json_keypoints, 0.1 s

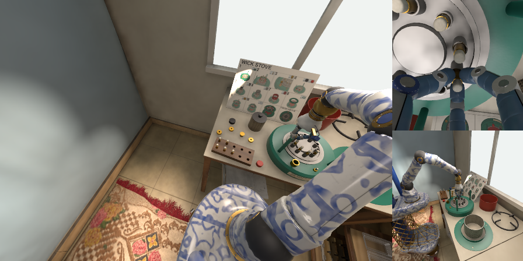R 532 -171 910, 0 -1 -100, 41 91 -1, 7, tips 0 -12 146, 10 5 146, -9 5 146. Base. Camera -5 173 1519, 55 18 -81, 32 -95 0
{"arm": {"points": [531.7, -170.4, 1030.2, 526.1, -183.4, 910.2, 537.2, -159.2, 910.1], "thumb": [0.0, -12.1, 146.0], "index": [10.1, 5.2, 146.4], "middle": [-9.4, 4.9, 146.1]}, "base": [0.0, 0.0, 0.000]}

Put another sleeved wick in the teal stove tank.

{"arm": {"points": [532.0, -170.2, 1030.5, 526.9, -180.5, 910.7, 535.2, -162.3, 910.4], "thumb": [0.0, -11.1, 146.0], "index": [9.1, 5.2, 146.4], "middle": [-8.3, 4.9, 146.1]}, "base": [0.0, 0.3, 0.000]}
